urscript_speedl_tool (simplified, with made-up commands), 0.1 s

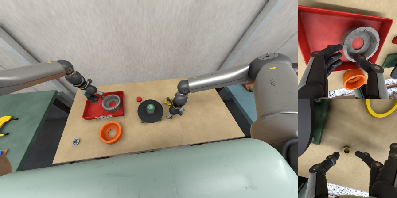R 179 701 318, 0 100 0, 81 0 58, 41, tips 0 -30 146, 23 101 130, 0 28 147, -23 101 130. L -376 632 424, 21 98 2, 97 -21 13, 27, tips 0 23 145, 23 -21 147, 0 -21 147, -23 -21 146. Base. Head -7 56. Camera 740, 0 83 55, 100 0 0

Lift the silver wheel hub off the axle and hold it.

right: speedl(in_tool([0.000, 0.000, 0.000, 0.00, 0.00, 0.00]), a=5)
right: rq_move(56)
right: set_thumb([0.000, -0.131, -0.008])
right: set_index([0.000, -0.093, 0.051])
right: set_middle([0.000, 0.154, -0.011])
right: set_ring([0.000, -0.093, 0.051])
left: speedl(in_tool([0.000, 0.000, 0.000, 0.00, 0.00, 0.00]), a=5)
left: rq_move(200)
left: set_thumb([0.000, 0.000, 0.000])
left: set_index([0.000, 0.000, 0.000])
left: set_middle([0.000, 0.000, 0.000])
left: set_ring([0.000, 0.000, 0.000])
set_base([0.000, 0.000, 0.00])
set_head([0.00, 0.00])
